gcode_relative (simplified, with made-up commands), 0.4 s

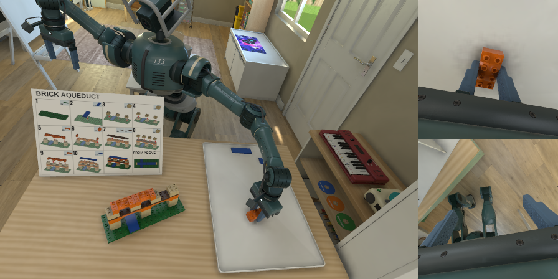R 359 -211 1074, 0 0 -100, 0 -100 0, 110. L 411 679 823, 0 0 -100, -66 -75 0, 31. Base. Camera 923 599 1526, -72 -22 -66, -42 89 17

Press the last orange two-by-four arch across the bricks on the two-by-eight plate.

T2 G91 G1 X5.0 Y-12.7 Z37.2 A0.0 B0.0 C0.0 S0.0
